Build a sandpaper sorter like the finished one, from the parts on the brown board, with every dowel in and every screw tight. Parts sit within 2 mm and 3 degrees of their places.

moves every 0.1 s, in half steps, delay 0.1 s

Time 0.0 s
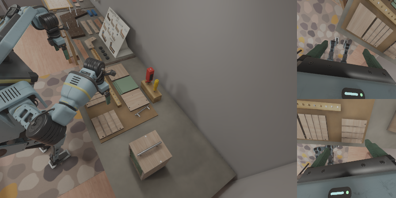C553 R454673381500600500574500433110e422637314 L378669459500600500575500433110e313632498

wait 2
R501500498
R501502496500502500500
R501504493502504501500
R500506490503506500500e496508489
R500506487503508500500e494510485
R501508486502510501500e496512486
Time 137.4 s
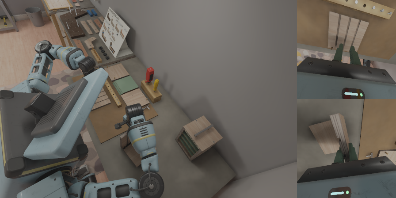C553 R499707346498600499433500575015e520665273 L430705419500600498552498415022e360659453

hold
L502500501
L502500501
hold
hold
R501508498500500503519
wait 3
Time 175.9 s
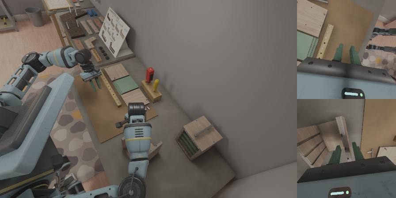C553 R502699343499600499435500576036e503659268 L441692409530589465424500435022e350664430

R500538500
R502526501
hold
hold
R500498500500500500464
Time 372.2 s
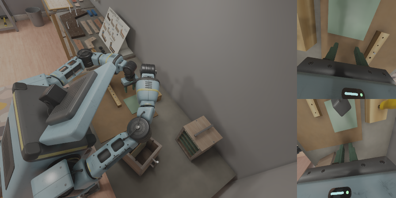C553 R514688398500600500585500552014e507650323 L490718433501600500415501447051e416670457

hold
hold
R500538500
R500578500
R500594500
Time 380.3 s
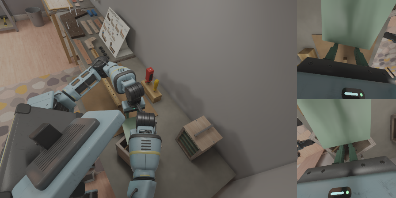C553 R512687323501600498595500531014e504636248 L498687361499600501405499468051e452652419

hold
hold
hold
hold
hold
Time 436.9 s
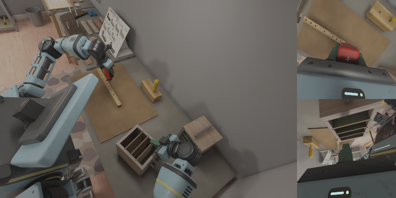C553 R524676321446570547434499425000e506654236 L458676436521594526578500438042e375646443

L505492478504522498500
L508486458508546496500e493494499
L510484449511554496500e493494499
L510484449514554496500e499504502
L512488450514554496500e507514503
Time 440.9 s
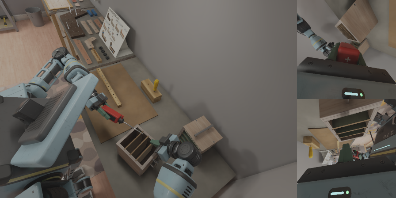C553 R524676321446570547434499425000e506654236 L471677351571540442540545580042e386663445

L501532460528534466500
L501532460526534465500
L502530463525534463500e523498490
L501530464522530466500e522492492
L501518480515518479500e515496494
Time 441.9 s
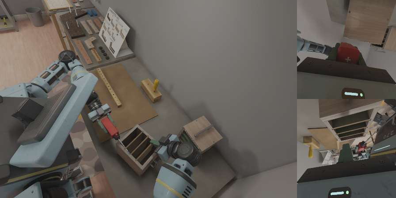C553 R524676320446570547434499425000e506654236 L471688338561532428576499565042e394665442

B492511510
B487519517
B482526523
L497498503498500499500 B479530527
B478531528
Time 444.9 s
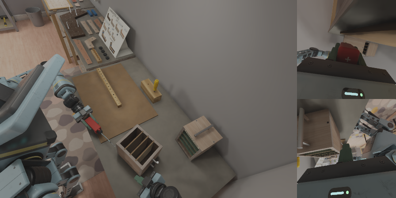C553 R508696283444570545437499422000e471670224 L440722359572532438566500575042e348697450

R543582504
R539580529500504500500
R532572546500504500500e529500541
R525560551501504498500e529500541
R517538537e516502528
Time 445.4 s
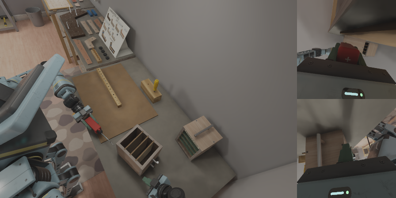C553 R519716288445570546435499424000e477672232 L440722359572532438566500575042e348697450

R509518518498502499500e509502515
R504504508 L500498500501500498500
hold
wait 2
R498500499
hold
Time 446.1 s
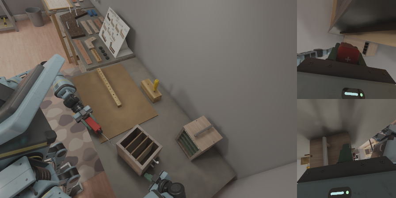C553 R521720292446571546434499425000e479672236 L440722359572532438566499575042e348697450

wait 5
L501498498
hold
hold
hold
R492502504500502500500
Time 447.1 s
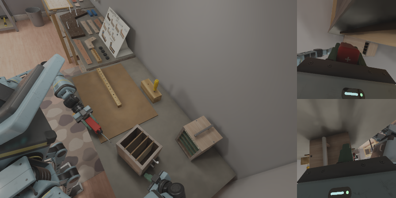C553 R520720291446571546434499425000e479672236 L440722359572532438566499575042e349697449

R484504507500504500500
R487502507
R492500507
hold
hold
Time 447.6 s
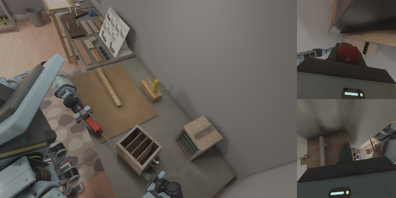C553 R518721293447571547433499426000e478672234 L440722359572532438566499575042e349697449

hold
hold
hold
L508494496499502502500
L518490494
L520492491497502500500
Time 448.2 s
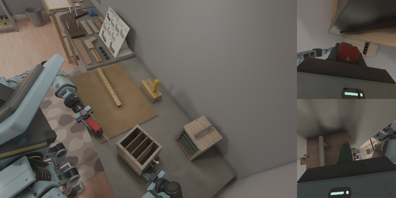C553 R518721293447571547433499426000e478672234 L442722358571532437566500575042e350696449

L514496489e516508493
L509496492e509510495
L504496495e505506497
L504498495e505502497
L504500495e505502497
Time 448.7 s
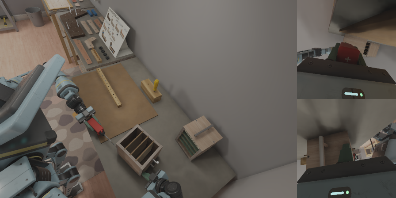C553 R518721293447571547433499426000e478673233 L445721356571532437567500575042e354696448

L504500498e504502498
Le501502498
hold
hold
L503500497
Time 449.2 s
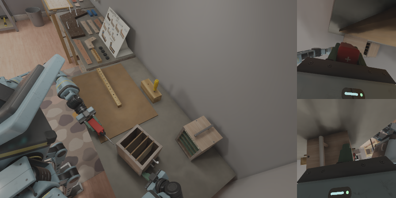C553 R518721293447571547433499426000e478673233 L445721356571532437567500574042e355696448

L508498493
L509498492
L509498492
R496500502 L508498491
R495500503 L508498493
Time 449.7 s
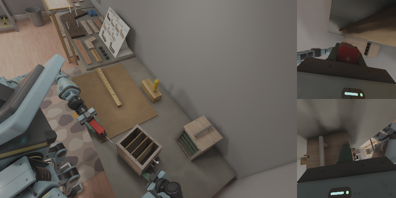C553 R518721293447571547433499426000e478673233 L448721354570532437567501575042e358697446

R493500505 L507498495
R494498508 L504498495
R492498509 L504498495
hold
hold
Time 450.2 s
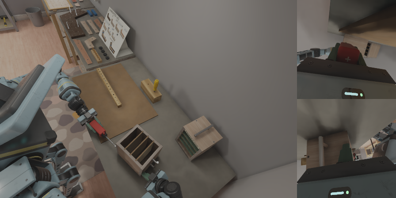C553 R518721293448571547432499427000e477673233 L448721353570532437567501575042e358697446

hold
hold
hold
hold
L505496494
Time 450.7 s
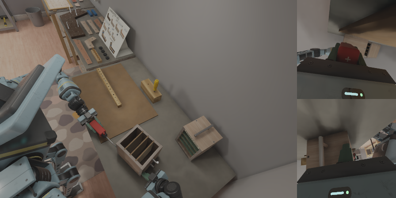C553 R517721293448571547432499427000e477673233 L448721353570532437567501575042e358697446

L506496492
L509496492
hold
hold
hold
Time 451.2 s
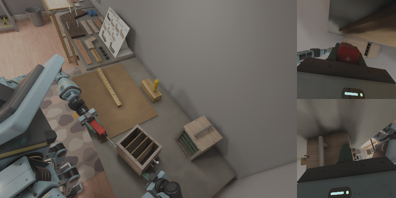C553 R517721293448571547432499427000e477673233 L448721353570533437567501574042e359696446

hold
L506496492
hold
hold
R490500510 L509496492
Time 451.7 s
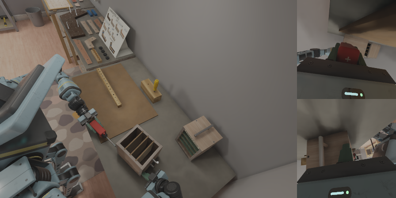C553 R517721293448571547432499427000e477673233 L449721353570533437567501575042e359696446

R487500513 L512496489
R486500514 L513496487
R483500517503498503500 L515496484
hold
hold
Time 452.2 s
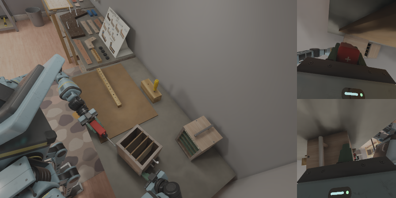C553 R517721293449572548431499427000e477673232 L449721353570533437567501574042e359696446

L515496484
hold
hold
hold
L514496486
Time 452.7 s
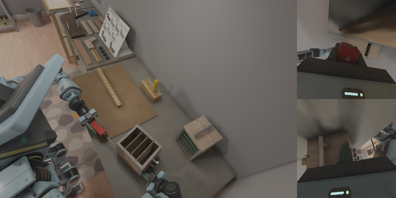C553 R517721293449572548431499427000e477673232 L449721352570533437567501574042e360696445

hold
hold
L514496486
hold
hold
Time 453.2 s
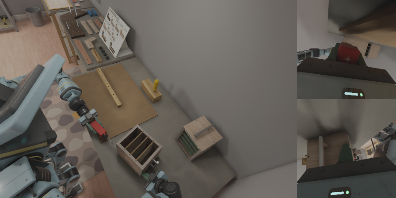C553 R517721293449572548431499427000e477673232 L449721352570533437567502574042e360696445

hold
L513496487
hold
hold
hold
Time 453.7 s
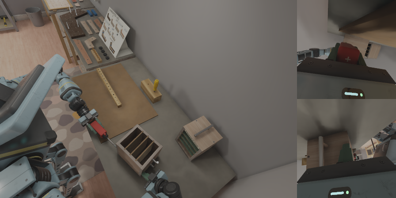C553 R517721293449572548431499427000e477673232 L450721352570533436567502574042e360696445

L512496489
hold
L512496489
hold
L512496489
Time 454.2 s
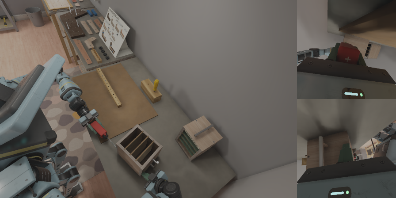C553 R517721293449572548431499427000e477673232 L450721352570533436567502574042e361696445

hold
L512496489
hold
L512496489
hold
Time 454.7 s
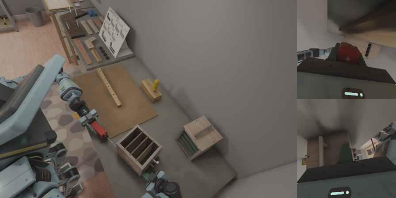C553 R517721293449572548431499427000e477673232 L450721351570533436567502574042e361696445

L512496489
hold
hold
hold
hold
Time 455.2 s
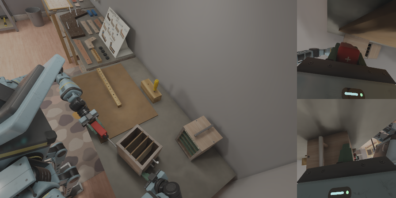C553 R517721293449572548431499427000e477673232 L450721351570533436567502574042e361697445

hold
hold
L514494486
L518494484
hold
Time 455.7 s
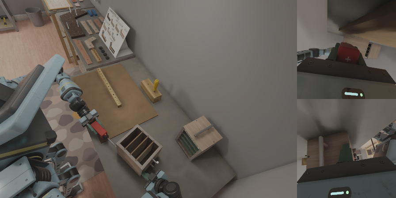C553 R517721293449572548431499427000e477673232 L451721351570533436567502574042e362696444

hold
hold
hold
L517496483
hold
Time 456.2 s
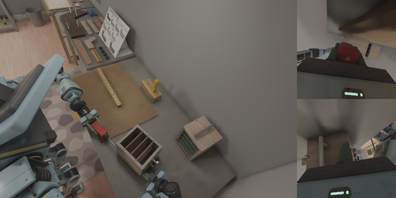C553 R517721293449572548431499427000e477673232 L451721351570533436567502574042e362696444

hold
L517494485
L517494485
hold
hold
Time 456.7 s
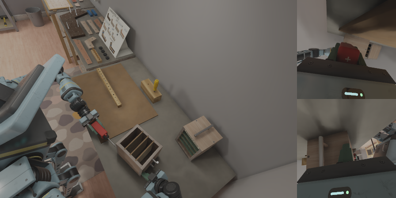C553 R517721293449572548431499427000e477673232 L451721351570533436567502574042e362696444

L515496484
hold
hold
L517494485
hold
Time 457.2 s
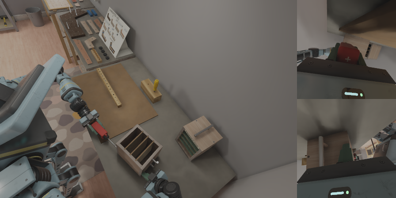C553 R517721293449572548431499427000e477673232 L451721351570533436567503574042e363696444

hold
hold
hold
L518496484
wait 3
R487502513 L513494487
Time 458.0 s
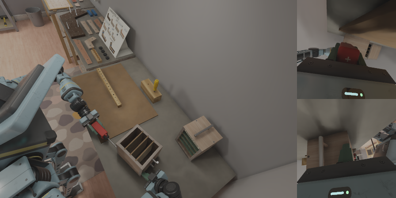C553 R517721293449572548431499427000e477673232 L451721351569533436567503574042e363696444

R492502509 L508494491
R498500506 L504496495
R503500500 L499496502
R508500493 L487496510
R516500487 L478496518
